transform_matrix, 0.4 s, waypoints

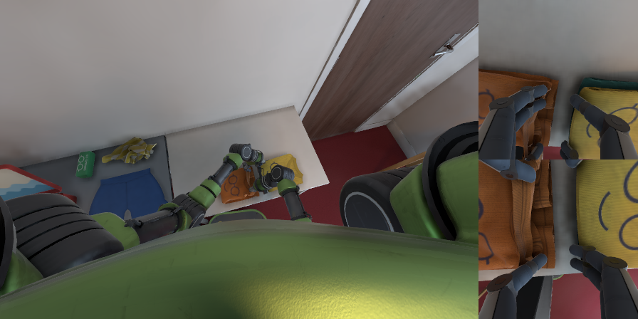R 282 -139 46, 5 0 -100, 15 -99 1, 34, tips 0 -26 145, 12 25 146, -12 25 147. L 404 -123 47, -5 -2 -100, 15 -99 1, 35, tips 0 26 145, 12 -25 147, -12 -26 146. Base. Camera 88 -7 990, 36 -4 -93, -12 -99 0
right matrix: 0.988 0.149 0.051 0.282 0.149 -0.989 -0.004 -0.139 0.050 0.012 -0.999 0.046; gripper: 0.034; thumb: 0.000 -0.026 0.145; index: 0.012 0.025 0.146; middle: -0.012 0.025 0.147
left matrix: 0.988 0.148 -0.051 0.404 0.147 -0.989 -0.020 -0.123 -0.054 0.012 -0.998 0.047; gripper: 0.035; thumb: 0.000 0.026 0.145; index: 0.012 -0.025 0.147; middle: -0.012 -0.026 0.146
base: 0.000 0.000 0.000

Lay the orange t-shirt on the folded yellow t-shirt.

right matrix: 0.987 0.142 0.075 0.286 0.152 -0.974 -0.167 -0.168 0.050 0.176 -0.983 0.047; middle: -0.012 0.026 0.147
left matrix: 0.988 0.150 -0.027 0.407 0.143 -0.972 -0.184 -0.152 -0.054 0.178 -0.983 0.048; thumb: 0.000 0.027 0.145; index: 0.012 -0.026 0.147
